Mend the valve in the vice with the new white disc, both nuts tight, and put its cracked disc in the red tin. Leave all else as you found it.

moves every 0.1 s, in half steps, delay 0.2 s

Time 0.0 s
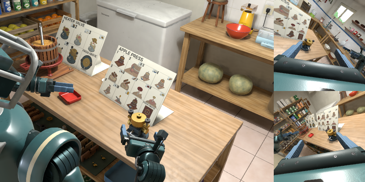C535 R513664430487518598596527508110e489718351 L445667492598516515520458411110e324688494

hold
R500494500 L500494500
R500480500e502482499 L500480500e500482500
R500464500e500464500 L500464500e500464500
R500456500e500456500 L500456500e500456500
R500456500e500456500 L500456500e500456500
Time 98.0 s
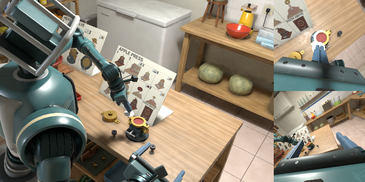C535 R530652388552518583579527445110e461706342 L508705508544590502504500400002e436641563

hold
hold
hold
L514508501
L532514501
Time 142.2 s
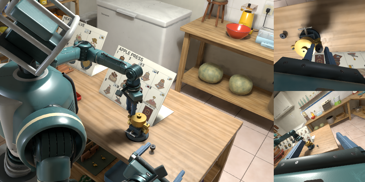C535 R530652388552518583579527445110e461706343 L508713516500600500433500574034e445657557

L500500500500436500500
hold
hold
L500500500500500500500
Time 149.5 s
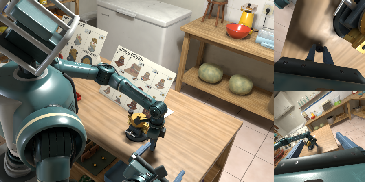C535 R530652388552518583579527445110e460706343 L535734482500600500530500595024e474665524

L494452519498398501500e492484524
L492452523500394500500e494484523
L489454526501392502500e489488526
L488456529501390502500e485488528
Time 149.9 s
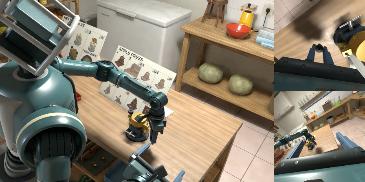C535 R530652388552518583579527445110e460706343 L534723485500600500465500594024e473662529

L489458531500392500500
L489460531500392500500
L488462533500392500500
L486464537500390500500
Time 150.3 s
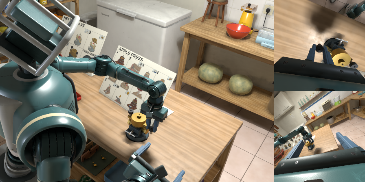C535 R530652388552518583579527445110e461706343 L531713491501600500407501537024e469661534

L485476535501398502500e483496523
L487494532501412502500e483498520
L493504522500438500500
L497504511500472500500
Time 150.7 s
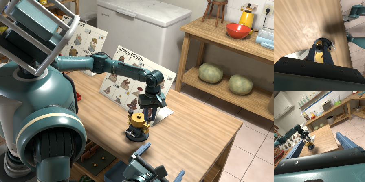C535 R529652388552518583579527445110e461706343 L528707499500600500409500459024e465660540

hold
hold
L502508499
L502514499
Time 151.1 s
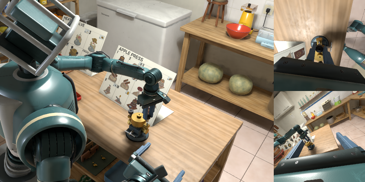C535 R530652388552518583579527445110e461706343 L527707501500600500419500442024e464661540

L502512499
L502508499
L499508498
L499506498
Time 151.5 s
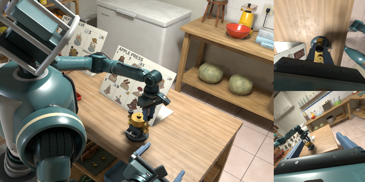C535 R530652388552518583579527445110e461706343 L528710501500600500418500442024e464662540

L500504500
hold
hold
L500504500
L500510500500502500500
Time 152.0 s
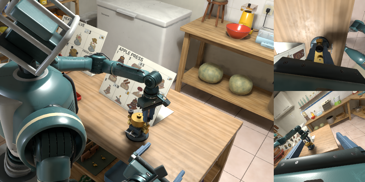C535 R530652388552518583579527445110e461706343 L528711501500600500418500442024e464662540

L500508500500514500500
L500502500500532500500
L500502500500562500500
L500502500500588500500
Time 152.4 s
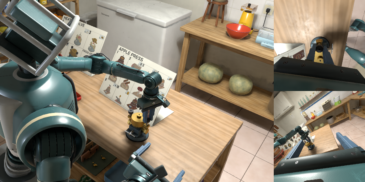C535 R529652388552518583579527445110e461706343 L528712501500600500414500449023e464663540

L500502500500600500500
L501502502500602500500e501482506
L501502502498602501500
L501502502500604500500
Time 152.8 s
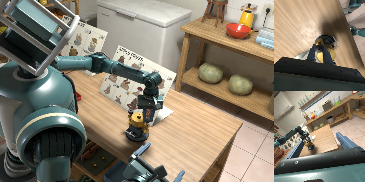C535 R529652388552518583579527445110e461706343 L527712501500600500401500513023e464660540

L501502502500604500500
L503502501500602500500
L503502501500604500500
L503502501500604500500e503488501
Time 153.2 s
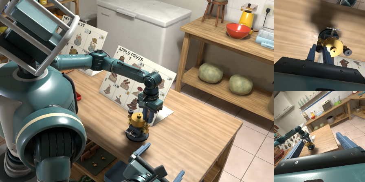C535 R529652388552518583579527445110e461706343 L527712501500600500440500580023e465658541

L503502501500602500500
L503502501500602500500
L502502499500604500500
L502502499500602500500e501488502
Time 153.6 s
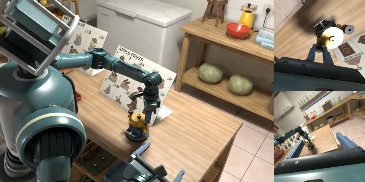C535 R529652388552518583579527445110e461706343 L527712501500600500514500599023e465656541

L502502499498602501500
L502502499498604501500
L502502499500604500500
L502502499500602500500e499490503
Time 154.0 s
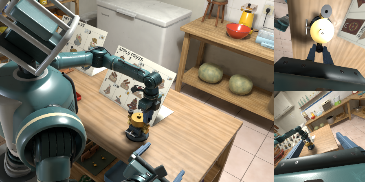C535 R529652388552518583579527445110e461706343 L527712501500600500580500559023e465654541

L502502499498602501500
L502502499498604501500
L502502499498604501500
L502502499500604500500e502494499
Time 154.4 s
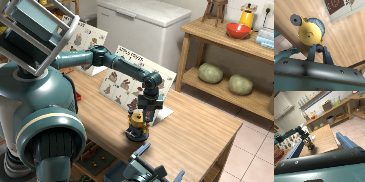C535 R529652388552518583579527445110e461706343 L527712501500600500599500485023e466653542

L500502500500602500500
L500502500500602500500
L500502500500602500500e499490503
L500502500498604501500
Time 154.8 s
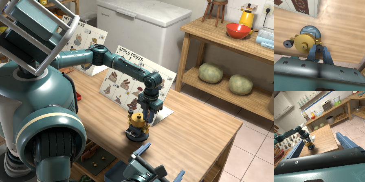C535 R530652388552518583579527445110e460706343 L528712501500600501559500419023e466652542

L500502500500604500500
L500502500500596500500
L500502500500558500500
L500502500500520500500
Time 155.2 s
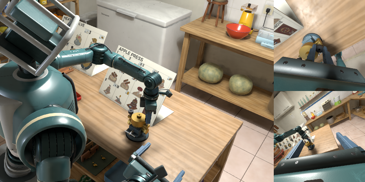C535 R530652388552518583579527445110e461706343 L528712501500600500484500401023e466651542

hold
hold
L500500500500484500511
L500500500500464500500
